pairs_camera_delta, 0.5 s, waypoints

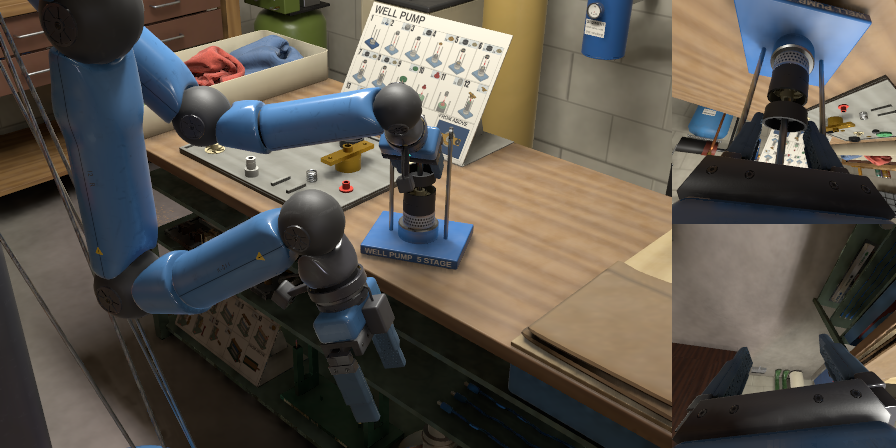R 53 193 1006, 36 87 34, 35 -46 81, 94. L 149 -102 1472, 25 34 91, -94 -15 31, 57. Base. Camera 794, -2 -87 -49

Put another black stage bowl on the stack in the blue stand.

R: position x=+0 y=+0 z=+0 | L: position x=+0 y=+16 z=+8 grip=+15 | base forward=+0 left=+0 turn_left=+0.0
